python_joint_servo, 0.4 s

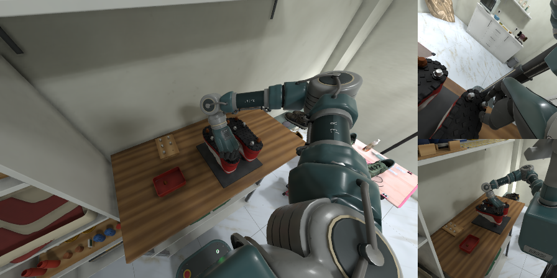R joints 101 62 -116 107 -65 101 42, 366 -276 196, 0 1 -100, -100 -2 0, 14, tips 14 26 124, 15 68 125, 7 44 72, -10 40 65, -21 40 58. Torso joints 720. Base. Head -30 49. Camera 121 -44 678, 57 -33 -76, -50 -87 0
arm.servo_j([1.761, 1.079, -2.020, 1.872, -1.133, 1.761, 0.726])
arm.gripper.move(0.014)
arm.move_thumb(0.014, 0.026, 0.124)
arm.move_index(0.015, 0.068, 0.125)
arm.move_middle(0.007, 0.044, 0.072)
arm.move_ring(-0.010, 0.040, 0.065)
arm.move_little(-0.021, 0.040, 0.058)
torso.move(0.720)
base.move(0.000, 0.000, 0.000)
head.move(-0.525, 0.855)

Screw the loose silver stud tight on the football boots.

arm.servo_j([1.780, 1.000, -2.053, 2.053, -1.441, 1.881, 0.277])
arm.move_thumb(0.015, 0.027, 0.124)
arm.move_index(0.015, 0.067, 0.125)
arm.move_middle(0.007, 0.044, 0.074)
arm.move_ring(-0.010, 0.040, 0.066)
arm.move_little(-0.021, 0.040, 0.059)
